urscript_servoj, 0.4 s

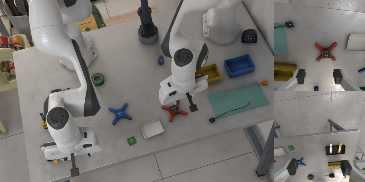R joints 0 20 0 106 0 54 0, 694 -360 1088, 0 0 -100, 0 -100 0, 80. L joints 22 12 12 137 -5 32 50, 476 77 988, 0 0 -100, 21 -98 0, 52. Camera 1377 -111 2466, -55 0 -83, 15 98 -10
servoj([0.0007, 0.3516, -0.0007, 1.8414, -0.0001, 0.9488, 0.0002]) # right
rq_move(0) # right
servoj([0.3816, 0.2012, 0.2105, 2.3903, -0.0861, 0.5543, 0.8762]) # left
rq_move(89) # left

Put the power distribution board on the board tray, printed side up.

servoj([0.4762, 0.3368, 0.1921, 2.3957, -0.1553, 0.4149, 1.0767]) # left
